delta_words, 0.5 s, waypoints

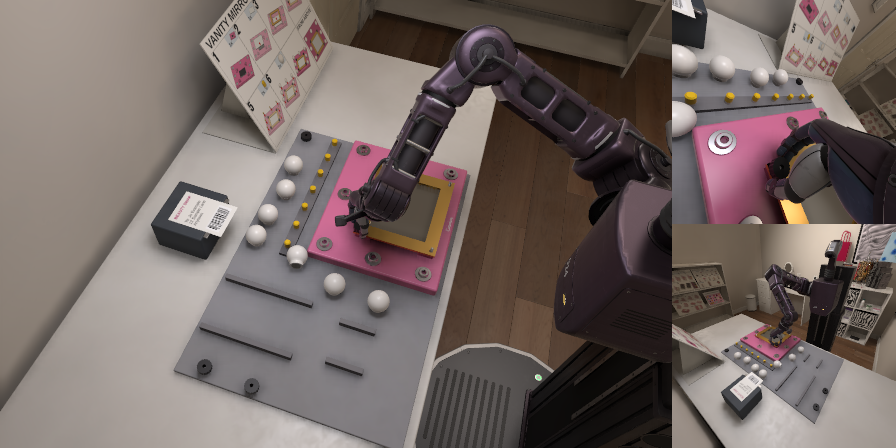R 84 879 613, 2 99 -11, -23 11 97, 29, tips 12 18 105, 19 61 105, 5 60 106, -8 36 47, -18 35 43. Base. Camera 943, 3 82 57, 100 -4 0

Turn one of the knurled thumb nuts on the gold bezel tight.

R right 1 away 1 ccw 60 open 1t500499500i500500500m500501500r500499505l500498504 B500500500
